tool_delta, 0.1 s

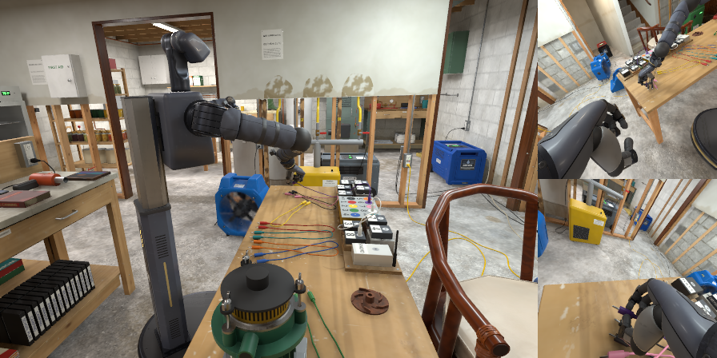R 110 491 1476, -11 99 13, 76 -1 65, 1, tips 18 35 106, 19 56 108, 6 44 63, -10 41 57, -22 41 52. L -161 260 1737, -9 96 -26, -95 0 31, 8, tips 17 -31 106, 18 -63 108, 6 -43 74, -10 -41 66, -22 -39 59. Base. Camera 532, -1 30 96, 100 3 0

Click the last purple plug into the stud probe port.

R472520451501475495499t501510494i502490495m500500499r499501499l500500500 L500500500500500500501t500500500i500500500m500500500r500500500l501500499 B500500500
